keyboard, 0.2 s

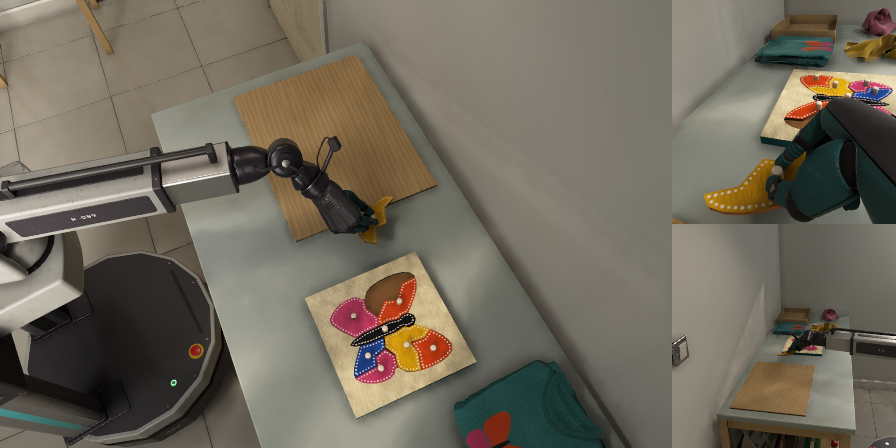R 41 964 511, 60 77 22, 35 0 -94, 0, tips 16 39 121, 16 63 122, 7 34 79, -8 30 71, -17 31 63. Camera 1037, -3 89 45, 100 3 0

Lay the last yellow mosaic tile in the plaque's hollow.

> d7 s46 e7
